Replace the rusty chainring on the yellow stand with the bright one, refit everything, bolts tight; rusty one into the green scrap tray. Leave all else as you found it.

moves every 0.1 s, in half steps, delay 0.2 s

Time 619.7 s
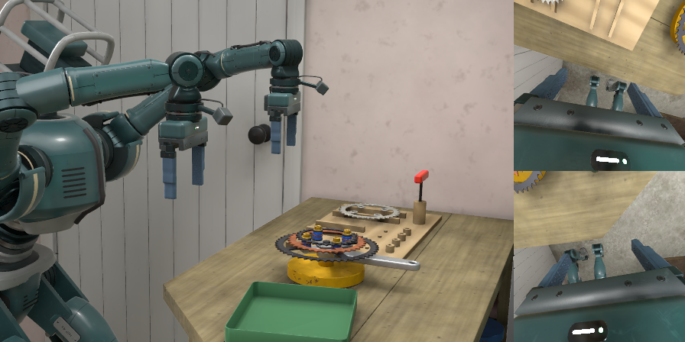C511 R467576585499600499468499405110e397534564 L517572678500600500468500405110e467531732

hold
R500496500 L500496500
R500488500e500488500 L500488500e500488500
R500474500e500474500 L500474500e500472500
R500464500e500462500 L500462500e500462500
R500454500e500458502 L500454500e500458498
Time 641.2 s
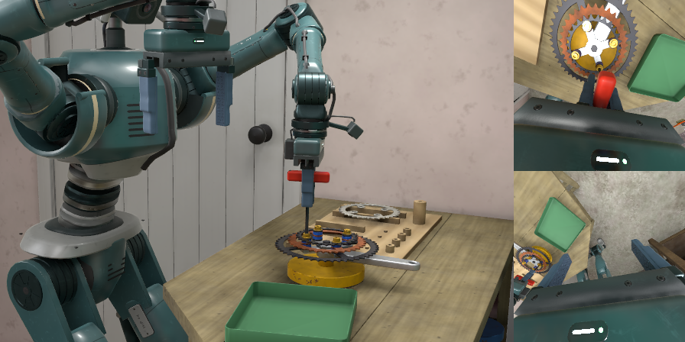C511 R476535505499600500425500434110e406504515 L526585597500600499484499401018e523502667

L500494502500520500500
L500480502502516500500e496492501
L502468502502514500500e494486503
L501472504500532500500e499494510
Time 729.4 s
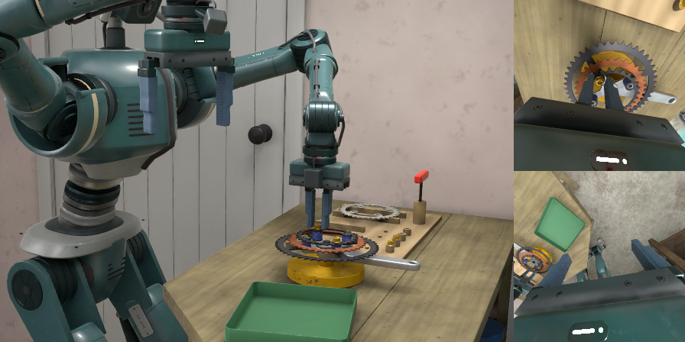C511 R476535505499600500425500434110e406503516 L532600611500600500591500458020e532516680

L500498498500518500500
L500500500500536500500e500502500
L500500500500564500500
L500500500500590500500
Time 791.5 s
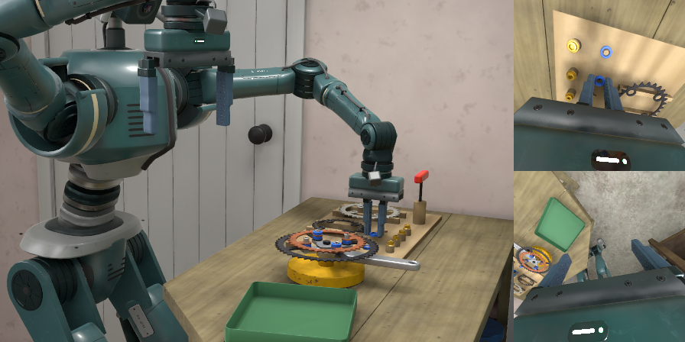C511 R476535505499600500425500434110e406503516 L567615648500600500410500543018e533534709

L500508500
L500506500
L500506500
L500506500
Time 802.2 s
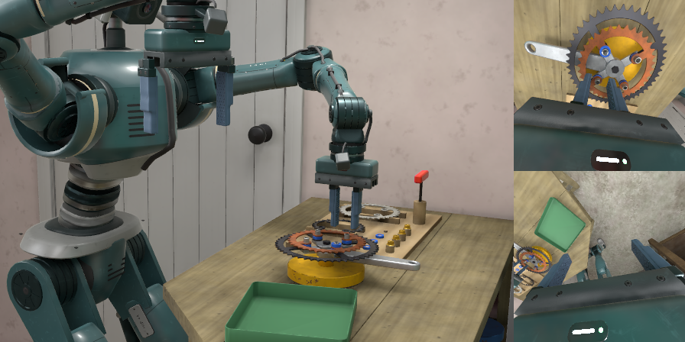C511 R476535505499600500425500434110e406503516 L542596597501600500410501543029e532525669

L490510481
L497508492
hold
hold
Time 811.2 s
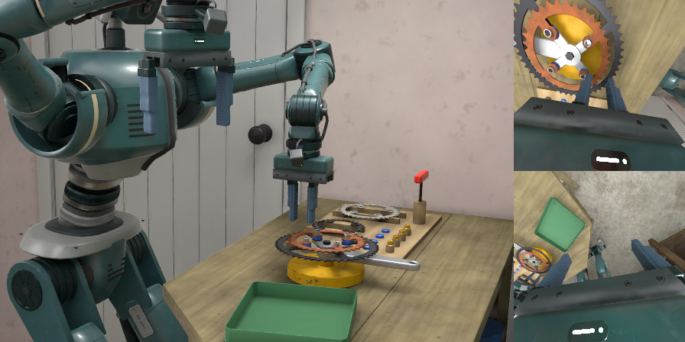C511 R476535505499600500425500433110e406503516 L522597610501600500410500543026e534522681

hold
hold
hold
hold
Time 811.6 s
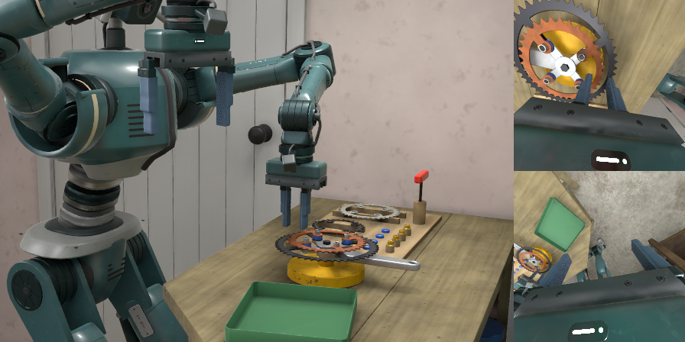C511 R476535505499600500425500434110e406503516 L521599608500600500410500543026e533522679

L500508500
L500514500
L500518498
L500520498
L500518498
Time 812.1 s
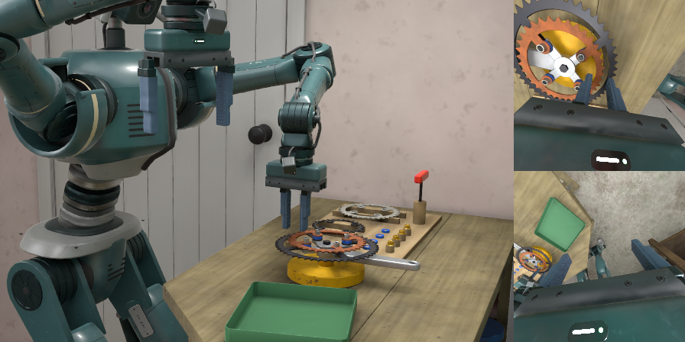C511 R476535505499600500425500434110e406503516 L521601608500600500410500543026e534524678

L500514500
hold
L500502500
L500500500500500500474
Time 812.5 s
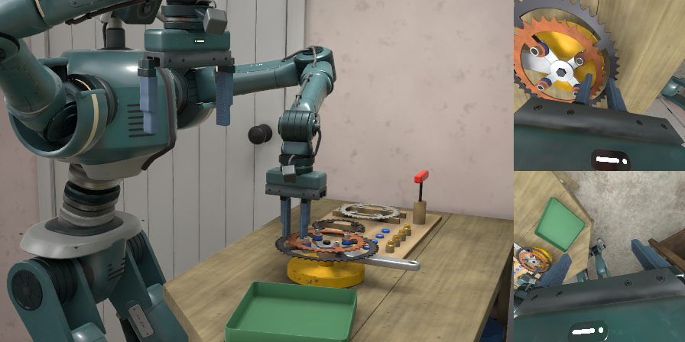C511 R476535505499600500425500434110e406503516 L521604608500600500410500543026e534525678

hold
hold
hold
hold
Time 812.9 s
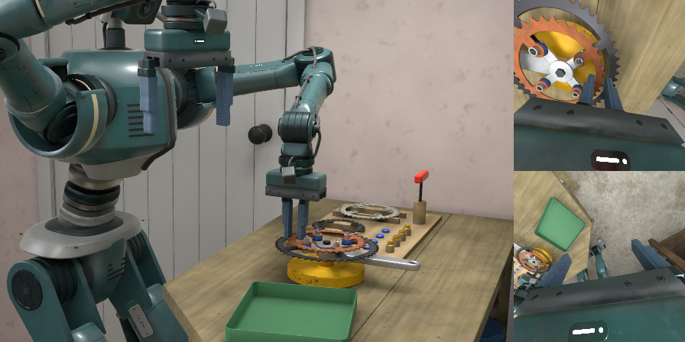C511 R476535505499600500425500434110e406503516 L521604608500600500410500543017e534526678

hold
L500492500
L500484500
L500480500
L500478498
L501472496
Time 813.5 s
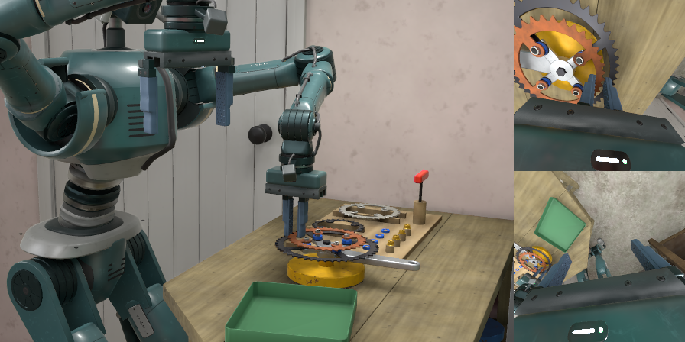C511 R476535505499600500425500434110e406503516 L521602608500600500410500543016e534524678

L497472490500502500500
L492478469500508500500e494488473
L487486444498514498500e489492446
L480492421498518498500e484502425
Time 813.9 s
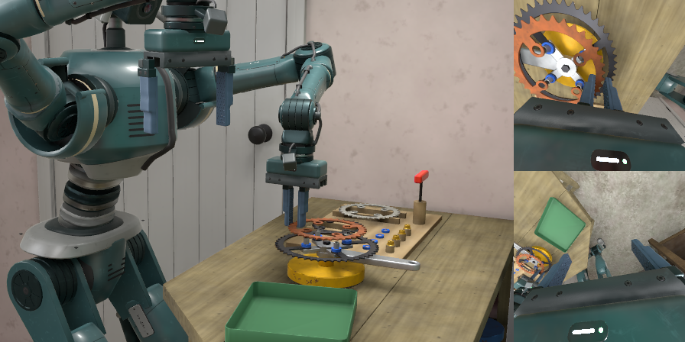C511 R476535505499600500425500434110e406503516 L520597606500600500410500544016e533522676

L476496404500522500500e476512408
L476498396500526500500e467516401
L474500392498526498500e457516399
L474500392498526498500e449522400
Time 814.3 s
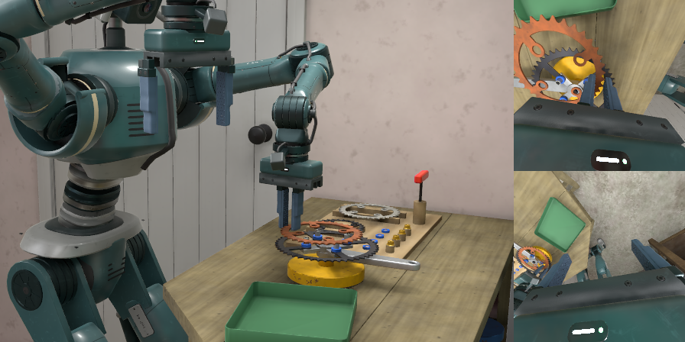C511 R476535505499600500425500434110e406503516 L516595588500600500418500557016e528524657

L474500392498526500500e440528403
L477510402498524500500e437534413
L479524414498520498500e434538423
L486540440498514498500e445538442
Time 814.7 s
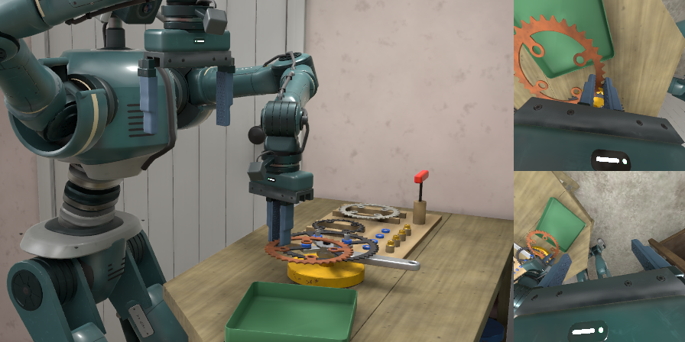C511 R476535505499600500425500434110e406503516 L511596564500600501431499572016e515530635

L493552463498508500500e462536467
L500544482
L501530494
hold
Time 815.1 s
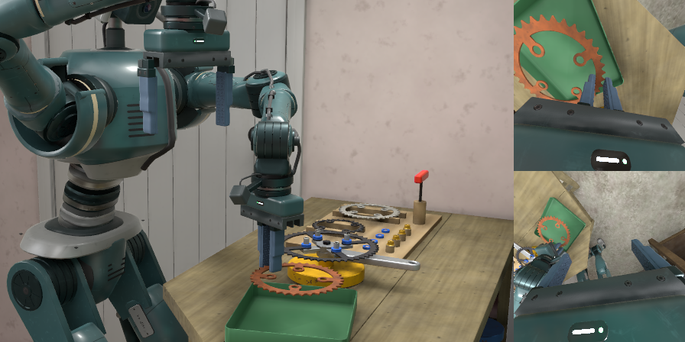C511 R476535505499600500425500434110e406503516 L508605553500600501438499579016e505538626

L500504500
hold
hold
L500508500
L500518500
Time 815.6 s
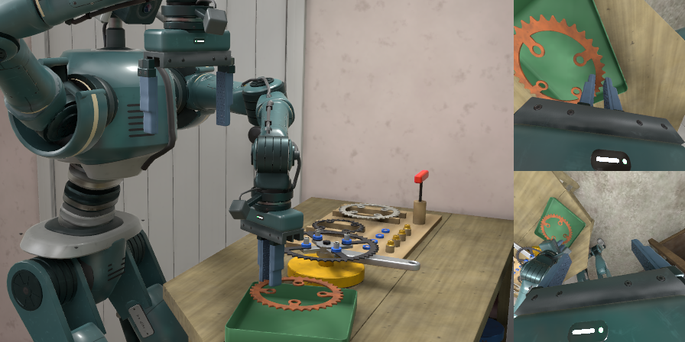C511 R476535505499600500425500434110e406503516 L508608552500600500438500579016e505539626

L500532502
L500542502
L500538500500500500500e496538501
L498528500e496540499
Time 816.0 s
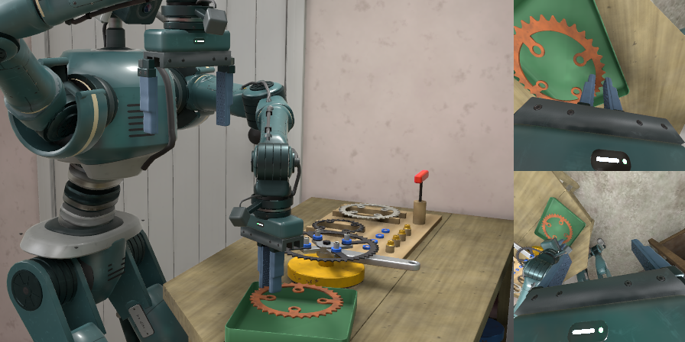C511 R476535505499600500425500434110e406503516 L508613553500600500438500578016e505543626

L500520500500500500500e496528499
L500512500e498518500
L500508500e500514502
L500506500e500514502
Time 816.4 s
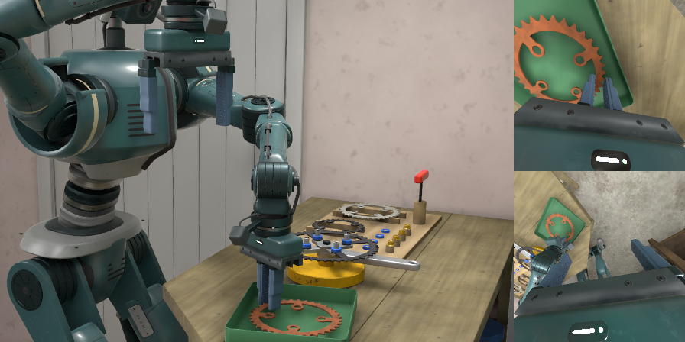C511 R476535505499600500425500434110e406503516 L508620553499600501438499579016e504550626

L500504500e500506502
hold
hold
hold
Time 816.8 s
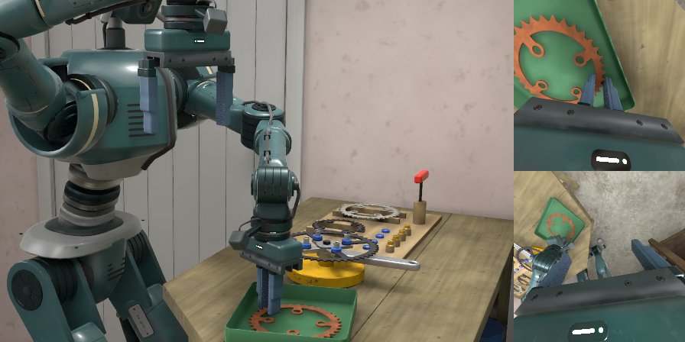C511 R476535505499600500425500434110e406503516 L508621553499600501438499579016e504552626

L500500500500500500510
L500500500500500500508
hold
hold
hold
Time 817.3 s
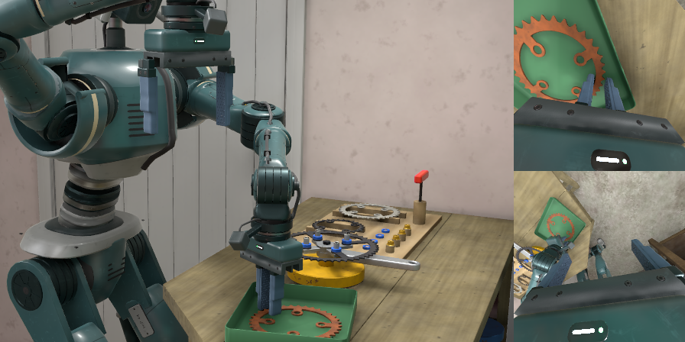C511 R476535505499600500425500434110e406503516 L508621553499600501438499579024e503552626

hold
L500490500
L500474500
L500450500
L500430502
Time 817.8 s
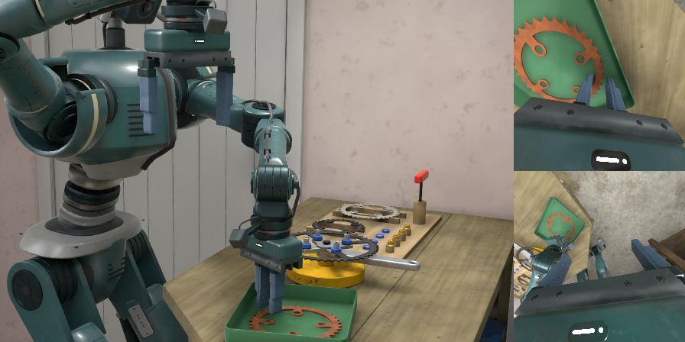C511 R476535505499600500425500434110e406503516 L508618553500600501438499579024e504550626

L504420513
L510420528500498500503
L517440553500496500500e558458550
L524466578502494500500
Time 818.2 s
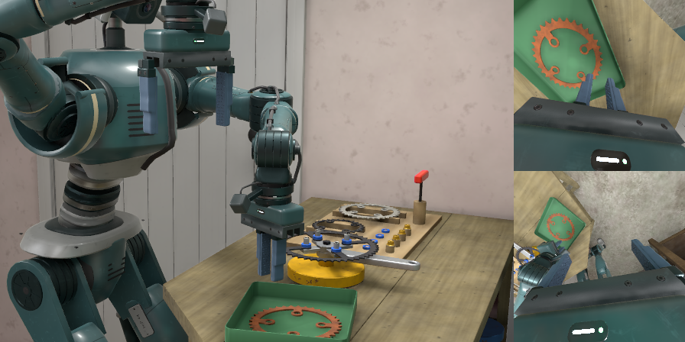C511 R476535505499600500425500434110e406503516 L509601556500600500438500578024e510542630

L531486597502492500500
L534496607500490502500
L536500612500490502500e560496607
L536504612502492500500e547492603
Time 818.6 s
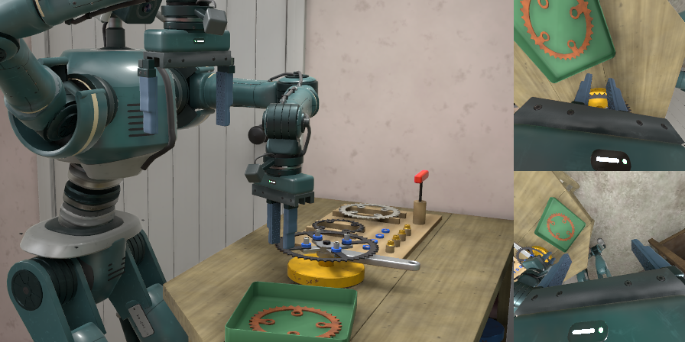C511 R476535505499600500425500434110e406503516 L515596576500600500433500574027e526538649

L536504610502492500500
L536502610502490500500
L536502612502490500500
L536502612502490500500
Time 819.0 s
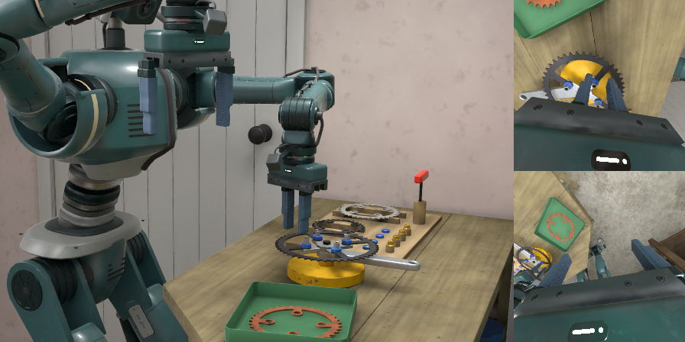C511 R476535505499600500425500434110e406503516 L522596600500600500428500570027e534537673

L536502612502490502500e501494611
L536502610500492502500
L536502610500492500500
L536502610502490500500
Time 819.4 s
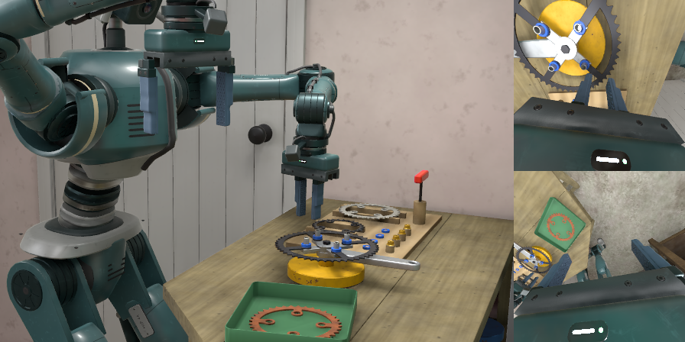C511 R476535505499600500425500434110e406503516 L530597624500600500423500564027e535537699

L534500609502490500500
L534500609500492500500
L536500610500492500500e451498594
L536500608502490500500e446496588
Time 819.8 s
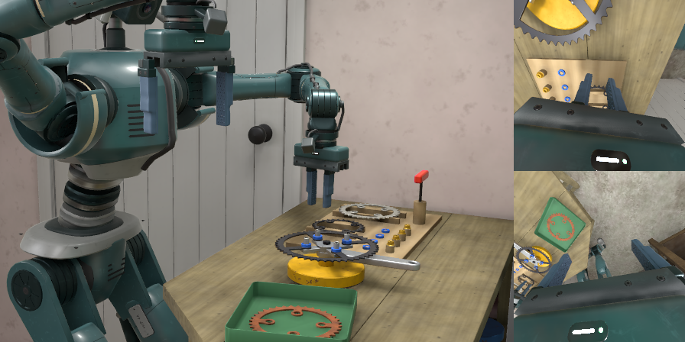C511 R476535505499600500425500434110e406503516 L537597649500600500419500559027e527538723

L534502607502490500500e443500579
L534502607500490500500
L536498610500490498500
L536500610502492498500
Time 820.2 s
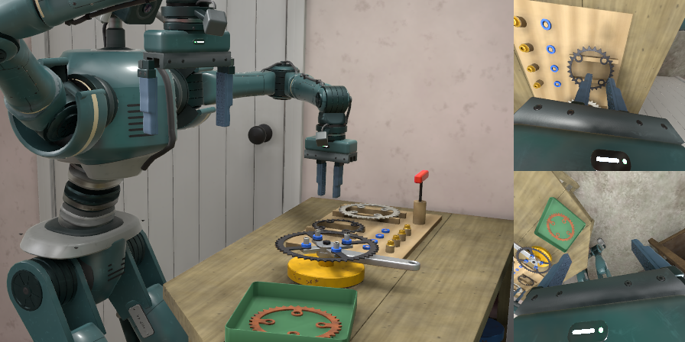C511 R476535505499600500425500434110e406503516 L545597673500600500415500553027e514538741

L538500610502492500500
L536502608500490500500
L531512597500492500500
L527526582500494498500
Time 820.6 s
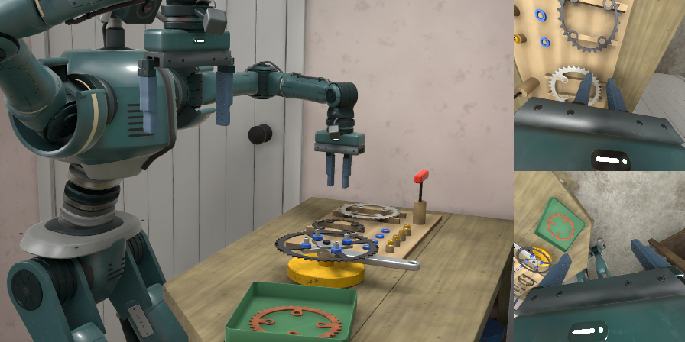C511 R476535505499600500425500434110e406503516 L553597698500600500411500546027e502539752

L521546557502494498500
L512558532
L504550513500498500500
L501532504
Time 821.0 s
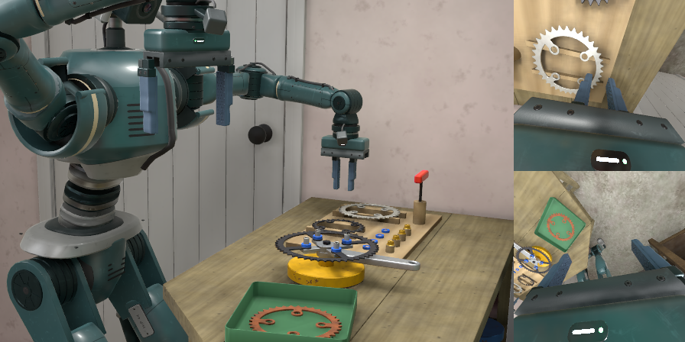C511 R476535505499600500425500434110e406503516 L557604711500600501410500543027e497540755

L500514500
hold
hold
L500500500
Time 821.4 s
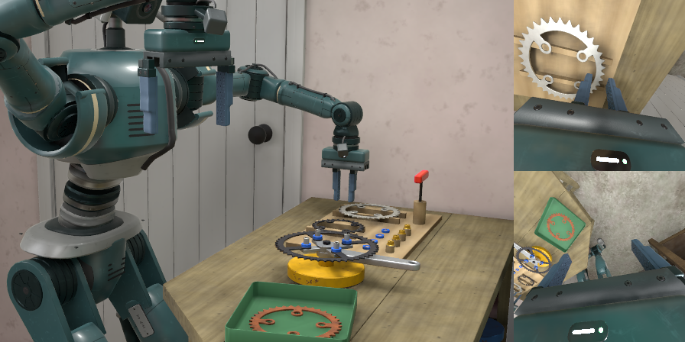C511 R476535505499600500425500434110e406503516 L557610712500600500410500543027e498540755

L500502500
L500508500
L500514500
L500518502
L500520502
